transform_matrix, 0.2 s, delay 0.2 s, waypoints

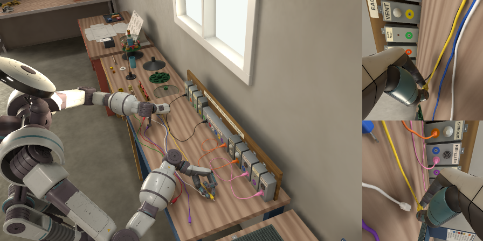R 755 -354 36, 8 -77 -63, 100 8 3, 0, tips 21 45 153, 24 73 155, 8 54 89. L 748 411 35, 7 77 -63, -100 7 -3, 0, tips 21 -45 153, 24 -72 156, 9 -54 87. Base. Camera 375 -1187 1194, 24 76 -61, 93 -35 -7
right matrix: -0.028 0.997 0.077 0.755 0.631 0.078 -0.772 -0.354 -0.775 0.027 -0.631 0.036; gripper: 0.000; thumb: 0.021 0.045 0.153; index: 0.024 0.073 0.155; middle: 0.008 0.054 0.089
left matrix: -0.019 -0.997 0.074 0.748 -0.631 0.069 0.773 0.411 -0.775 -0.032 -0.631 0.035; gripper: 0.000; thumb: 0.021 -0.045 0.153; index: 0.024 -0.072 0.156; middle: 0.009 -0.054 0.087
base: 0.000 0.000 0.000

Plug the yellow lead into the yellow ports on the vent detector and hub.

right matrix: -0.037 0.996 0.087 0.755 0.628 0.091 -0.773 -0.354 -0.778 0.026 -0.628 0.040; gripper: 0.001; thumb: 0.022 0.051 0.151; index: 0.025 0.067 0.153; middle: 0.009 0.054 0.083
left matrix: -0.011 -0.998 0.068 0.748 -0.632 0.060 0.773 0.410 -0.775 -0.035 -0.631 0.040; thumb: 0.023 -0.052 0.151; index: 0.025 -0.064 0.154; middle: 0.009 -0.054 0.081
